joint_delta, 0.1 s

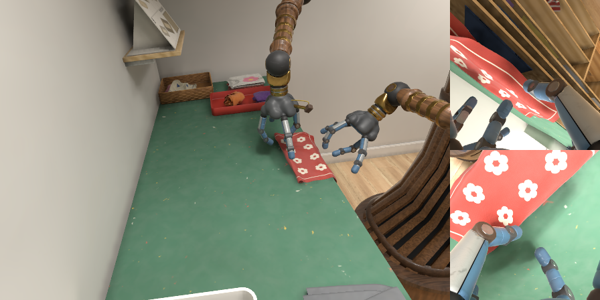R joints 22 73 -113 85 75 -67 67, 651 -28 74, -3 0 -100, 100 3 -3, 38, tips 0 -20 179, 141 0 160, 0 37 179, -140 0 160. L joints 63 30 -143 111 -28 -84 88, 456 2 10, 71 2 -70, -70 -2 -71, 35, tips 0 10 179, 139 0 161, 0 -45 179, -140 0 160. Torso joints 481. Base. Camera 867 926 644, 0 -85 -52, -99 7 -10

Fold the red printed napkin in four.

R487487492517459510546501t500500500i500500500m500500500r501500500 L499499499488500509506501t500500500i501500499m500500500r501500500 B500500500
